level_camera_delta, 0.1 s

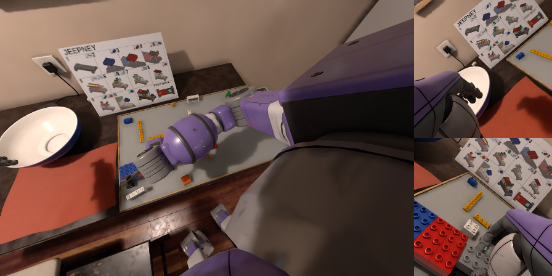R -180 509 194, 0 100 0, -41 0 91, 26, tips 15 25 125, 24 66 125, 6 67 125, -10 43 56. L -523 358 65, 0 100 0, 19 0 -98, 96, tips 15 12 123, 21 -106 124, 4 -106 125, -13 -107 122. Base. Head -41 61. Camera 580, 0 87 48, 100 0 0

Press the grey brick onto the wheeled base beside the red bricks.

R499502500500500500484t504536485i498482494m499483493r500500500 B500500500
